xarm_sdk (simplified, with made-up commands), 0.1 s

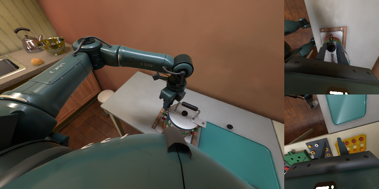R 163 -532 236, 1 0 -100, 95 -31 1, 37. L 394 -30 186, 0 0 -100, 84 -55 0, 32. Base. Head 16 49. Camera 105 21 563, 63 18 -75, 27 -96 0
right.set_servo_cartesian([162.8, -531.7, 236.3, 179.5, -0.3, 72.2])
right.set_gripper_position(285)
left.set_servo_cartesian([394.2, -29.6, 185.7, -180.0, -0.1, 56.9])
left.set_gripper_position(250)
base.move(0.0, 0.0, 0.0)
head.move(15.5, 48.8)

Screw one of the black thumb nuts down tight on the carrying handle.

right.set_servo_cartesian([162.9, -531.8, 236.1, 179.5, -0.3, 72.2])
left.set_servo_cartesian([393.9, -28.9, 186.1, -180.1, 0.1, 84.6])
base.move(0.0, -0.1, 0.0)
